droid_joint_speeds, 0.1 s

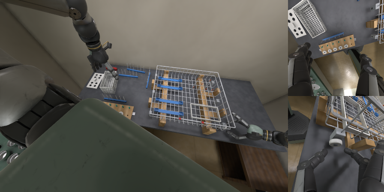R joints 66 38 -118 26 -42 79 62, 571 -371 54, 0 80 -60, 79 37 50, 43, tips 0 -32 145, 23 102 130, 0 29 146, -23 102 130. L joints 7 130 -13 131 -59 26 -138, 343 442 337, 0 0 -100, 0 -100 0, 126, tips 0 76 145, 23 -74 147, 0 -74 147, -23 -74 147. Torso joints 853. Base. Camera 113 37 735, 45 28 -85, 54 -84 0

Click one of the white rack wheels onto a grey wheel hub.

[0.01, -0.01, -0.03, -0.02, 0.03, 0.03, 0.03, 0.67, 0.000, 0.000, 0.000, 0.000, 0.000, 0.000, 0.000, -0.010, -0.001, 0.000, 0.000, 0.000, 0.00, 0.00, 0.00, 0.00, 0.00, 0.00, 0.00, 0.00, 0.000, 0.000, 0.000, 0.000, 0.000, 0.000, 0.000, 0.000, 0.000, 0.000, 0.000, 0.000, 0.000, 0.000, 0.000, 0.00]
